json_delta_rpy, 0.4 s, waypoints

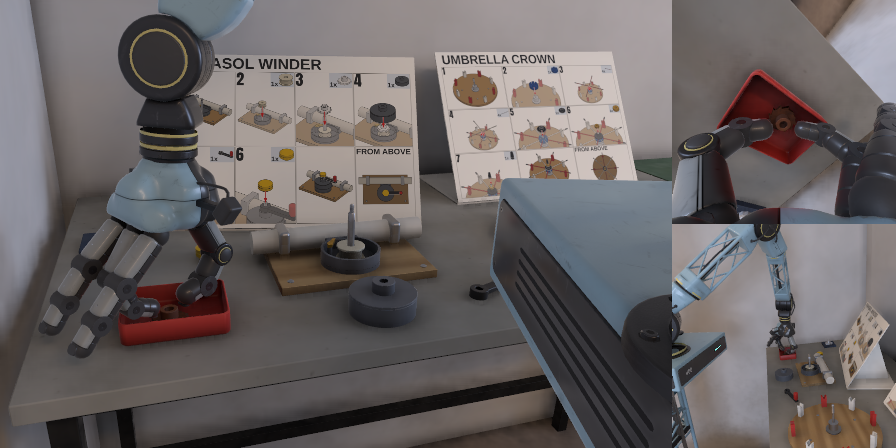R 357 541 804, -7 7 -100, -78 62 10, 26, tips 0 -26 157, 30 120 161, 0 24 160, -30 119 162. Camera -230 354 1139, 93 -1 -36, 0 -100 2

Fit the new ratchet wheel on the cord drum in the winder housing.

{"arm": {"position": {"x": 0.0, "y": 0.0, "z": 20.0}, "grip": 0.18, "thumb": {"thumb_x": 0.0, "thumb_y": -0.7, "thumb_z": 0.2}, "index": {"index_x": 0.0, "index_y": 4.6, "index_z": -3.7}, "middle": {"middle_x": 0.0, "middle_y": 0.6, "middle_z": -0.1}, "ring": {"ring_x": 0.0, "ring_y": 5.3, "ring_z": -4.3}}}
